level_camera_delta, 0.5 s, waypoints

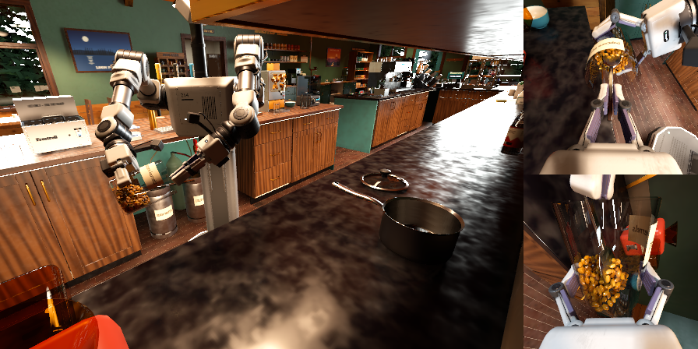R -299 259 508, 49 50 -72, 4 -83 -55, 88. L -210 238 562, -75 54 -39, -46 -1 89, 7. Camera 434, -1 39 92, 100 2 0

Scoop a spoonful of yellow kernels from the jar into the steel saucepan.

R500499501500500499490 L516484509500500501493
